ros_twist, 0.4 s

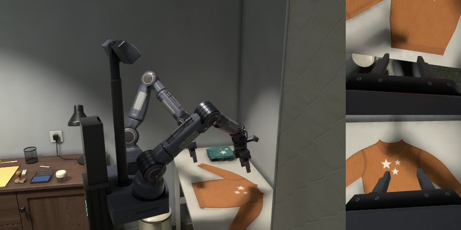R 604 -142 937, 25 -4 -97, -17 -98 0, 62. L 388 53 955, 20 -3 -98, -19 -98 0, 65. Base. Camera -303 -1446 1702, 34 89 -29, 93 -36 -3

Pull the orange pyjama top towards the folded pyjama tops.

right_twist: {linear: {x: 0.059, y: -0.048, z: -0.091}, angular: {x: 0.03, y: 0.09, z: -0.07}}
right_gripper: {position: 0.056}
left_twist: {linear: {x: -0.026, y: -0.136, z: -0.090}, angular: {x: 0.05, y: 0.15, z: -0.06}}
left_gripper: {position: 0.058}
cmd_vel: {linear: {x: 0.000, y: 0.000}, angular: {z: 0.000}}
